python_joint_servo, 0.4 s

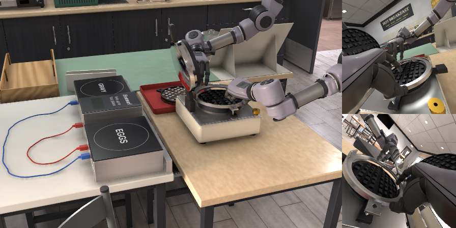R joints 22 8 47 -104 77 68, 523 -100 151, 15 46 -88, 10 87 48, 30, tips 15 15 124, 23 77 126, 5 44 74, -11 40 66, -27 37 60. L joints 9 6 63 -101 74 94, 447 66 148, -5 -56 -83, -43 76 -49, 24, tips 16 -20 124, 23 -74 125, 5 -44 74, -11 -40 66, -27 -38 60. Torso joints 635. Base. Camera 1026 1271 747, -23 -86 -45, -96 26 0
right.servo_j([0.391, 0.140, 0.822, -1.808, 1.343, 1.194])
right.gripper.move(0.030)
right.move_thumb(0.015, 0.015, 0.124)
right.move_index(0.023, 0.077, 0.126)
right.move_middle(0.005, 0.044, 0.074)
right.move_ring(-0.011, 0.040, 0.066)
right.move_little(-0.027, 0.037, 0.060)
left.servo_j([0.155, 0.106, 1.091, -1.771, 1.287, 1.635])
left.gripper.move(0.024)
left.move_thumb(0.016, -0.020, 0.124)
left.move_index(0.023, -0.074, 0.125)
left.move_middle(0.005, -0.044, 0.074)
left.move_ring(-0.011, -0.040, 0.066)
left.move_little(-0.027, -0.038, 0.060)
torso.move(0.635)
base.move(0.000, 0.000, 0.000)

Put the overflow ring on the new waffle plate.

right.servo_j([0.387, 0.133, 0.816, -1.801, 1.339, 1.192])
right.gripper.move(0.015)
right.move_thumb(0.021, 0.032, 0.122)
right.move_index(0.023, 0.078, 0.126)
right.move_little(-0.027, 0.038, 0.060)
left.servo_j([0.161, 0.097, 1.075, -1.764, 1.282, 1.620])
left.gripper.move(0.009)
left.move_thumb(0.017, -0.037, 0.121)
left.move_ring(-0.011, -0.039, 0.066)
left.move_little(-0.027, -0.038, 0.059)
